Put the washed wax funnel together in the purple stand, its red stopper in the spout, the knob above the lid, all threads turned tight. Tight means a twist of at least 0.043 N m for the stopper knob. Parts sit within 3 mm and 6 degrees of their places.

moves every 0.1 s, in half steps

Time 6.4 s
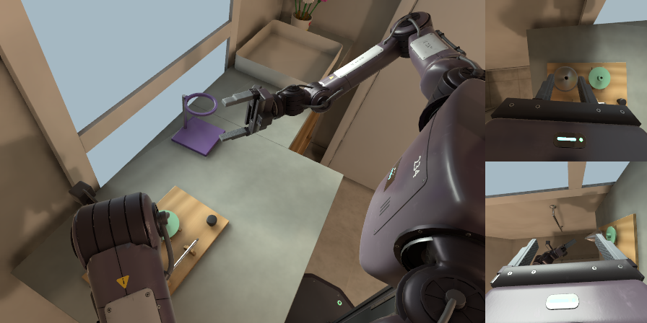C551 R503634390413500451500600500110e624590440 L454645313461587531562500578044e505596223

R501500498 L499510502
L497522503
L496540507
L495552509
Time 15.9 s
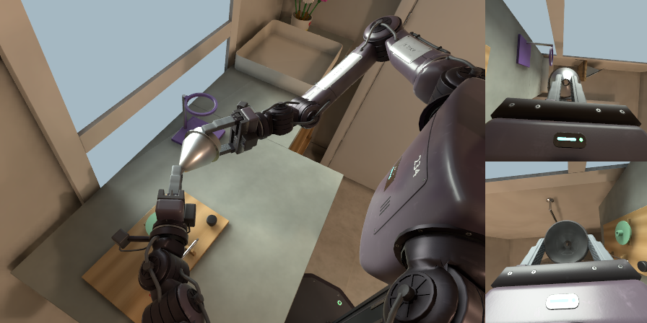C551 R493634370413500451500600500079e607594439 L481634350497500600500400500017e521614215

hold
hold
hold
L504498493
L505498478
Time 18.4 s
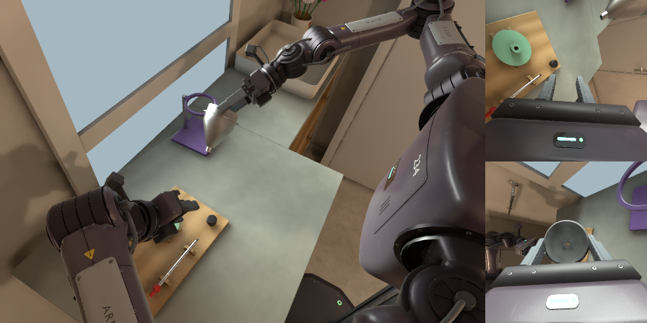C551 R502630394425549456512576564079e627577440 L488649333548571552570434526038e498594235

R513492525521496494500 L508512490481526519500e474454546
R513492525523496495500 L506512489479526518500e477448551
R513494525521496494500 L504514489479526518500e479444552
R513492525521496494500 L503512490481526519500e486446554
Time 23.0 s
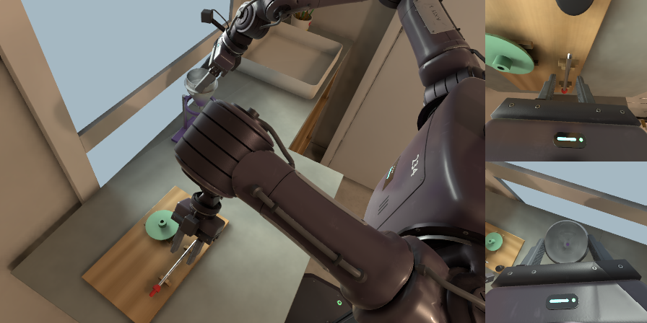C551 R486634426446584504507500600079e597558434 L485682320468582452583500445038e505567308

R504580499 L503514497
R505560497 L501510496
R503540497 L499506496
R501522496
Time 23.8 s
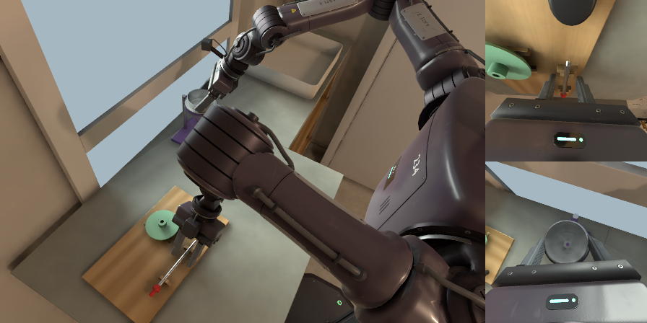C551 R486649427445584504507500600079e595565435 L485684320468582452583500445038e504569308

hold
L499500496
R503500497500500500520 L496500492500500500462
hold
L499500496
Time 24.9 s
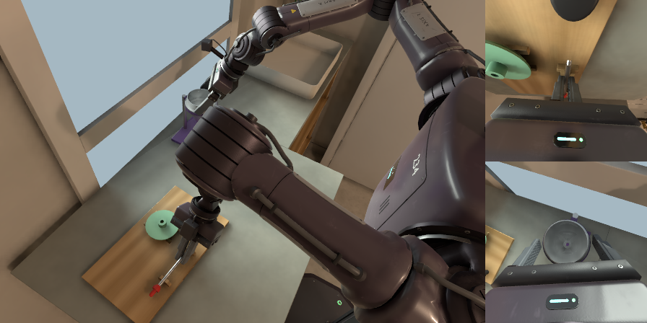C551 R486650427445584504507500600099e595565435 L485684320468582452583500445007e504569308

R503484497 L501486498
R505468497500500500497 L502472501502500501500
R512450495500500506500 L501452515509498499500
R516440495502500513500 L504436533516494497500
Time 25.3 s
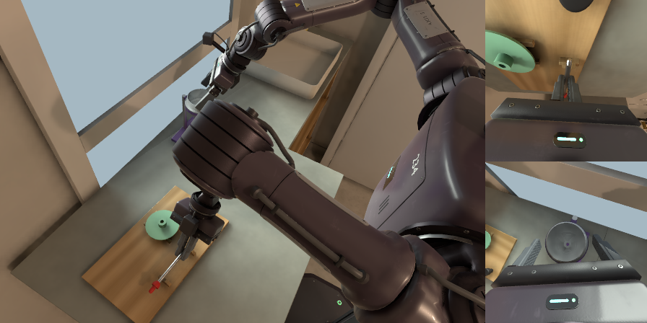C551 R487645427445583504507500600099e598564436 L485680321469582453584500445007e504564305

R525456495502500520500 L505428554523490493500
R527476496502500526500 L506430571530490493500
R524490497503500530489 L504432579534488492500
R524496497503500530484 L503432581535488490500
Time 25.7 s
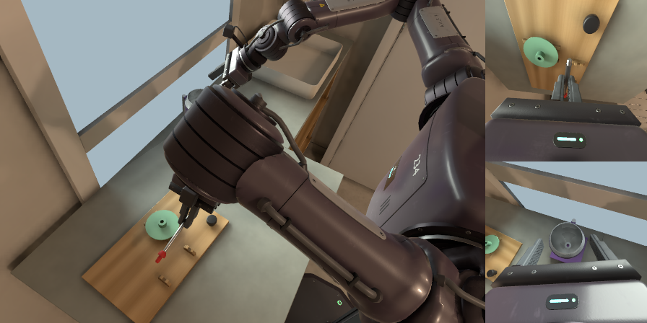C551 R492637426430571505507500600085e612567439 L486663336476593471588507453007e503554297

R525498495501498530500 L503432581535488490500
R525496493502498532494e564548504 L504432579534488492500
R527496494502500532500e563546500 L504430579534488492500
R527496496503500530495e554540496 L506430580534488492500
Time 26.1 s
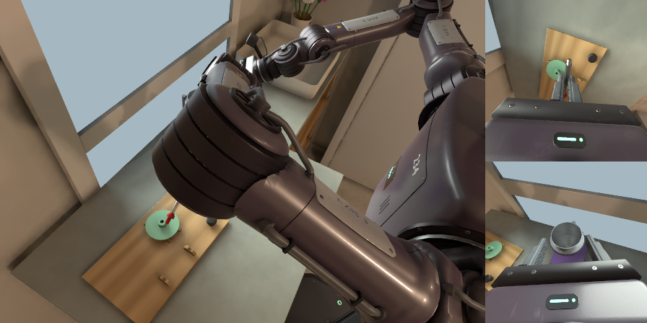C551 R498637426415553506507500600074e628577440 L486648355484599494592512464007e503549291

R527496496503500530500e546538496 L505430582534488492500
R527494496501500530494 L501430580534488492500
R527494496501500530500 L501434580535488490500
R527494494502500532494 L504440579534490492500
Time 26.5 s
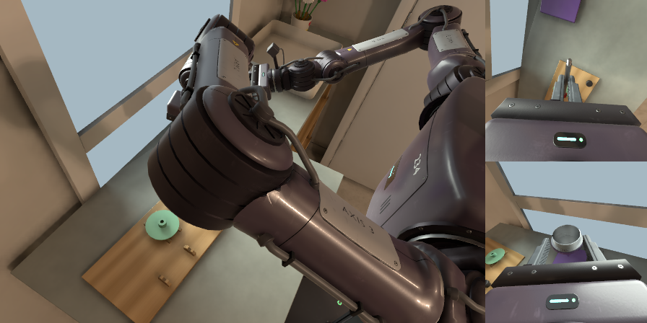C551 R504636426406533506507500600063e638584438 L487633373490598518596514476007e502548287

R529494495502500532500 L504448579536490493500
R528494497503500530500e505520497 L504454579536488493500e495512503
R520496496503500524500 L502460578534488492500
R514496496501500515500 L503466581534488492500
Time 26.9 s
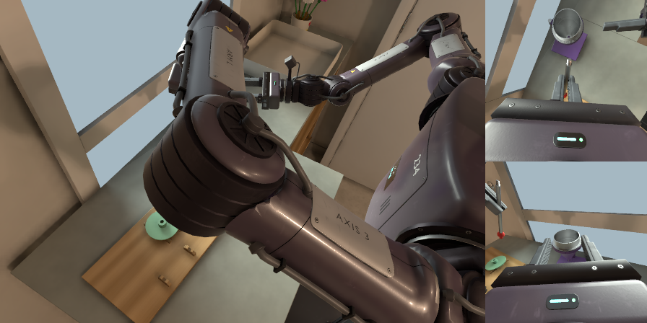C551 R509636425401512507507500600057e640587437 L487623392493590542598513488007e501550287

L501474580535488490500
R503498497499500502497 L502478578537488491500
R501498496500500500497 L502480577536488493500
L502480577536488493500
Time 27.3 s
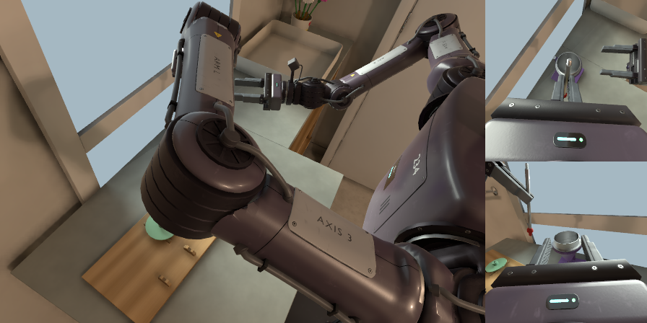C551 R510636425401509507507500600057e640588437 L487619408494579561600508499007e499558290

L502480577534488492500
L504484573532490493500
L501488555527492496500
L502490534518494497500
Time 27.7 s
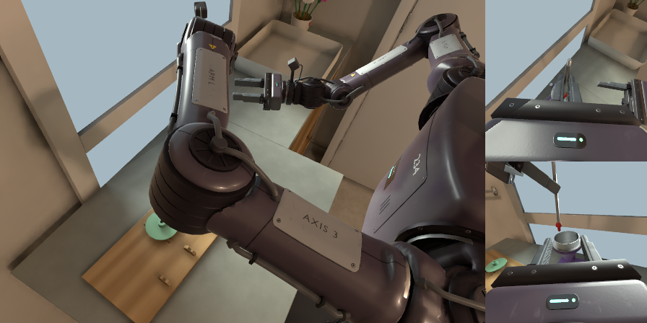C551 R510635425401509507507500600054e640588437 L487615426492561579600502509007e498566295

L502494513509496499500
hold
L503498497
L501498496
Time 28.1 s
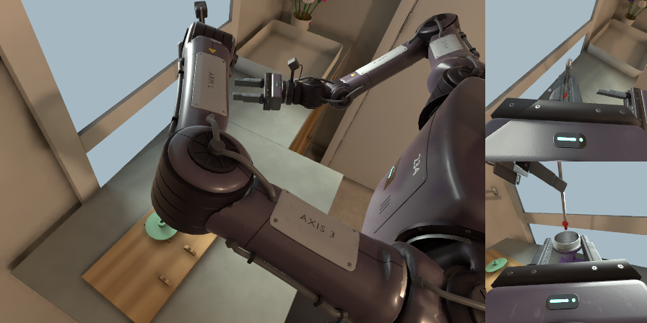C551 R510635425401509507507500600054e640588437 L487614428491558581599500511007e498567296

L501500496
L501512496
L501528496
L501548496
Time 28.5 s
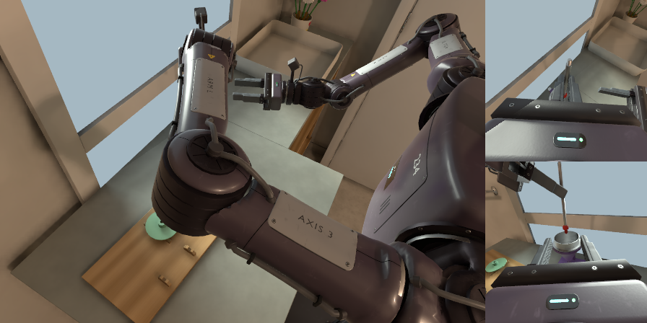C551 R510635425401509507507500600054e640588437 L487618428491558581599501511007e498569296

L501566496501502498500
L501576496
L501574496
L503564497
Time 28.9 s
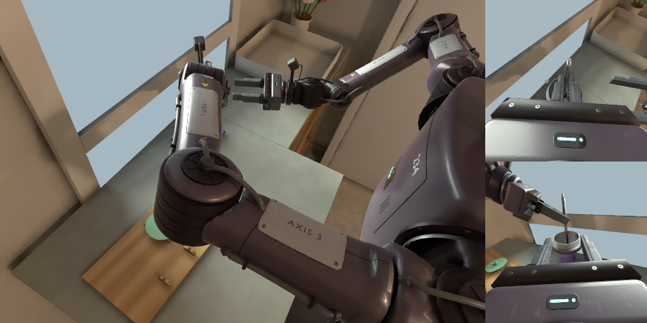C551 R510635425401509507507500600054e640588437 L487634428492558581599500510007e497577297

L502550494
L502532494
L501516496
L501508496
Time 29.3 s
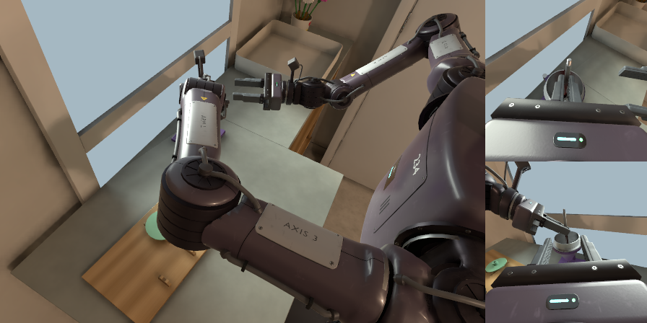C551 R510635425401509507507500600054e640588437 L487642428492558581599500510007e497582298

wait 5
L501496496
hold
L501496496
hold
hold
L501500496
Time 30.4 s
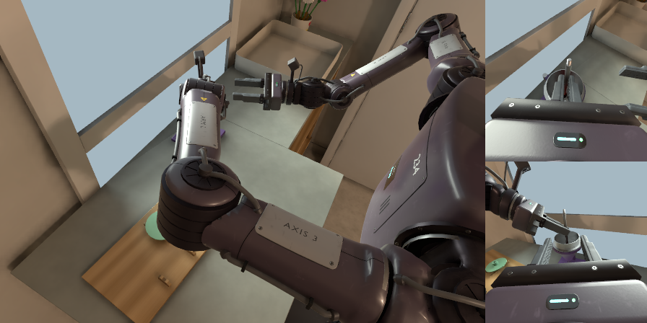C551 R510635425401509507507500600054e640588437 L487642428492558581599500510007e497582298

L501504496502498501500
L501510496
L501514496
L501516496
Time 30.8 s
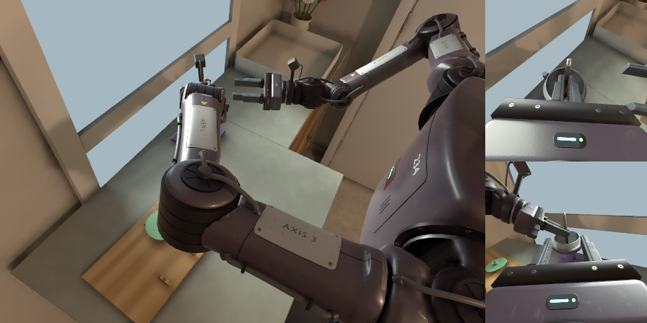C551 R510635425401509507507500600054e640588437 L487644428491557581599500511007e497583298

L501518496
L501514496
L501506498e505498510
L501500498e505498512
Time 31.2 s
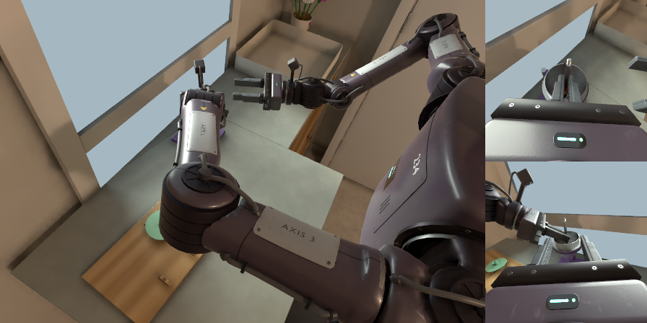C551 R510635425401509507507500600054e640587437 L487648428491557581599500511007e497584298

hold
hold
hold
L501498496500500500521
hold
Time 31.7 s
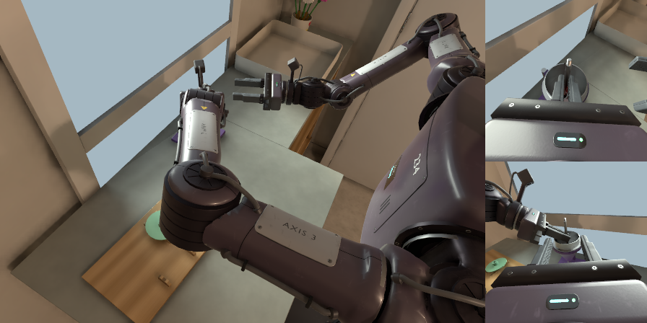C551 R510635425401509507507500600054e640587437 L487648428491558581599500511007e497584299

hold
hold
hold
hold
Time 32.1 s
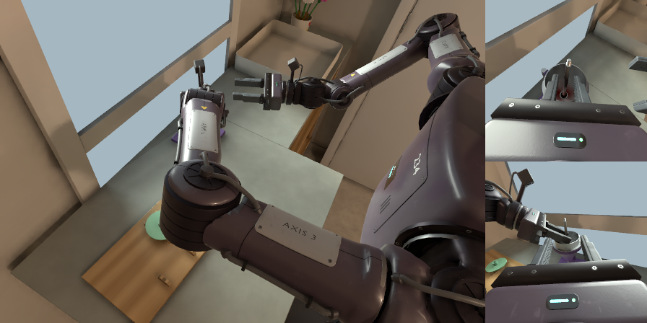C551 R510635425401509507507500600054e640587437 L487648428491557581599500511028e498584299

L501494490
L502486480
L504476461
L505468439498498499500
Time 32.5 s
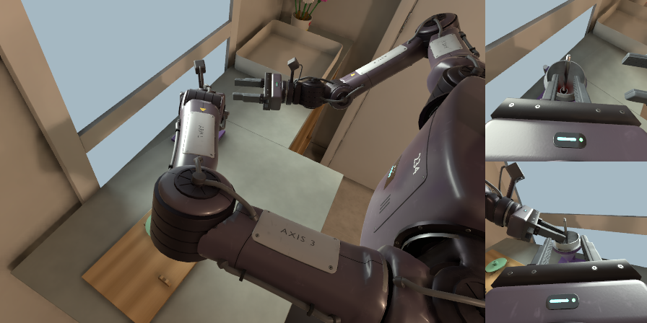C551 R510635425401509507507500600054e640587437 L487645422491558581599500511028e496582294

L497472419496494499503
L487492403492488498500
L482510395489482496506
L478518392487480496500
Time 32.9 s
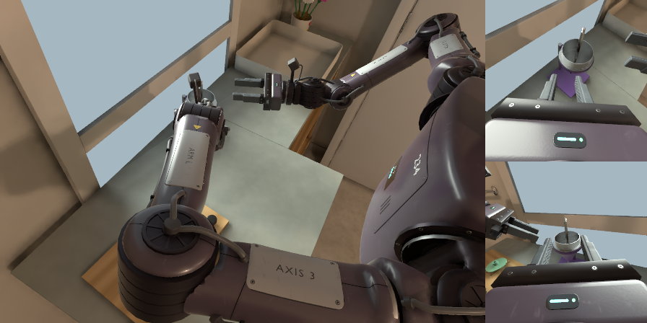C551 R510635425401509507507500600054e640587437 L484644401484563576598499522034e491578278

L476520391487480494500e494490429
L477522389487480494500e498488428
L478524388487478496505e502492429
L477522389487478496500e505496434
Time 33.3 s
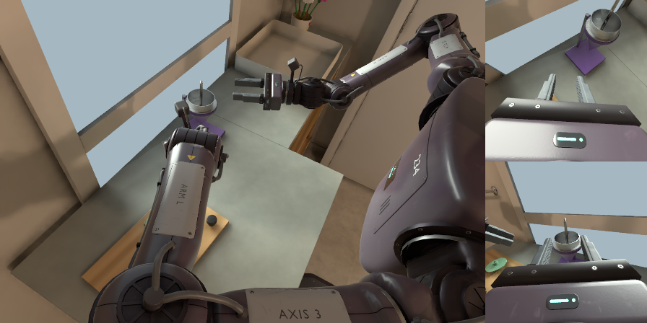C551 R510635425401509507507500600054e640588437 L479649378475570566593498537039e491576261

L477522389487480496503e508492435
L477520389487480496500
L479520390487480496503
L477522389487480496500
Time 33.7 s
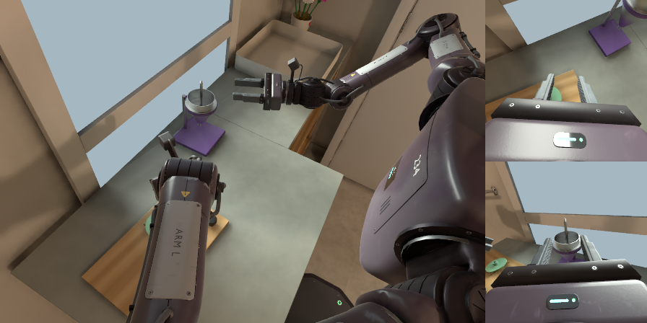C551 R510635425401509507507500600054e640587437 L474653354468577555586499551045e493575246

L481532403489482494500
L487550424490486497500
L490556453494490498500
L496546480
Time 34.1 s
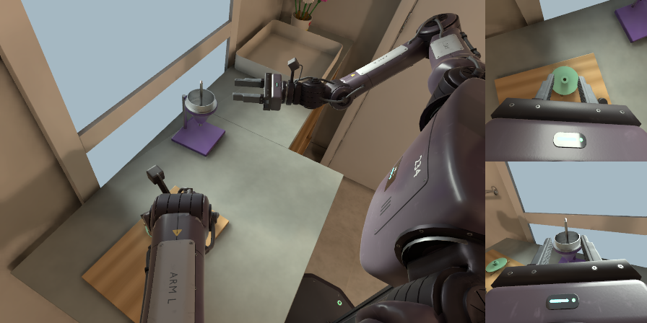C551 R510635425401509507507500600054e640587437 L471664340465581548581500559045e497578236

L499528496
L502510501
hold
hold
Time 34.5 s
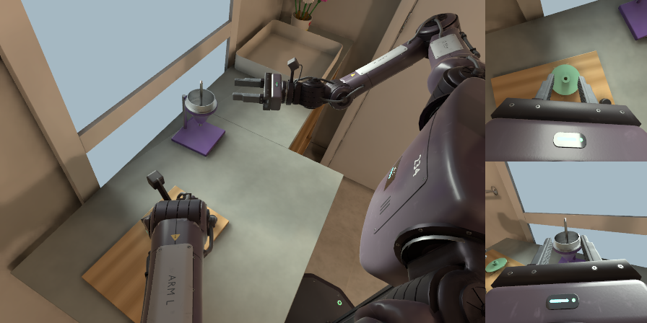C551 R510635425401509507507500600054e640587437 L471666340465581547581500559045e496580237

hold
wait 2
L502500501
hold
hold
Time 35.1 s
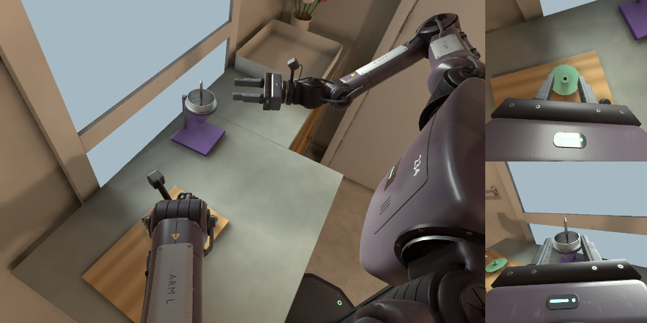C551 R510635425401509507507500600054e640587437 L472666340465581548581500559045e496580237

hold
L500508500e494496513
L497522503e489502520
L494538506
